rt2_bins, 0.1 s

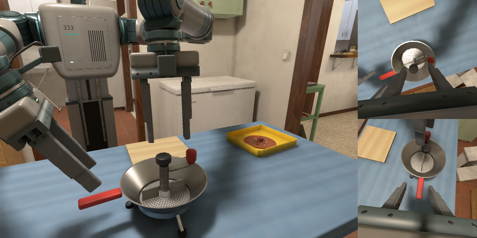R 762 -101 129, 2 50 -87, 100 -4 0, 64. L 767 62 171, 11 -2 -99, 33 94 2, 64. Base. Camera 1139 -117 346, -83 45 -32, 48 88 -1

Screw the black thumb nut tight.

0 117 120 133 128 128 128 128 122 137 129 122 117 142 127 128 128 128
